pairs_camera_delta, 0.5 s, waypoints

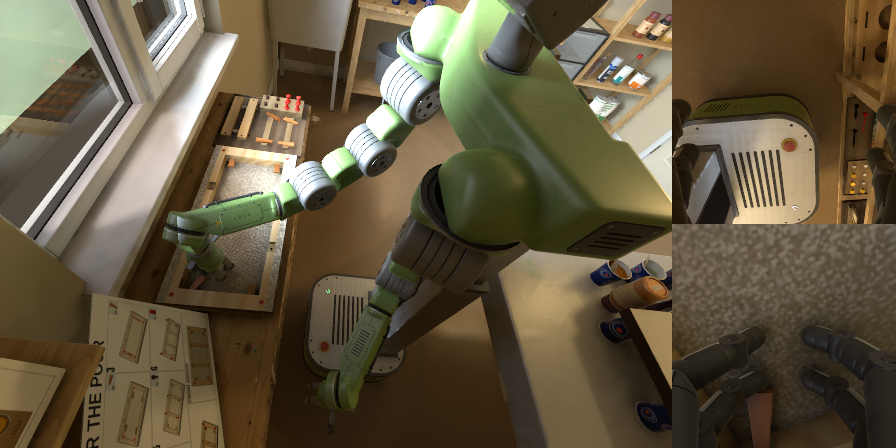R -347 132 872, -9 48 87, 90 41 -13, 24, tips 18 -20 147, 18 20 147, -18 21 147, -18 -21 146. L -20 538 931, -14 56 82, -98 -21 -2, 126, tips 18 74 147, 18 -74 147, -18 -74 147, -18 74 147. Base. Camera 1636, 14 -56 -82

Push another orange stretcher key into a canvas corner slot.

R: position x=-15 y=+3 z=-8 rotation rx=+0.0 ry=+0.1 rz=-0.1 grip=+1 thumb thumb_x=+0 thumb_y=+0 thumb_z=+0 index index_x=+0 index_y=+0 index_z=+0 middle middle_x=+0 middle_y=+0 middle_z=+0 ring ring_x=+0 ring_y=+0 ring_z=+0 | L: position x=+0 y=-1 z=+0 | base forward=+0 left=+0 turn_left=+0.0
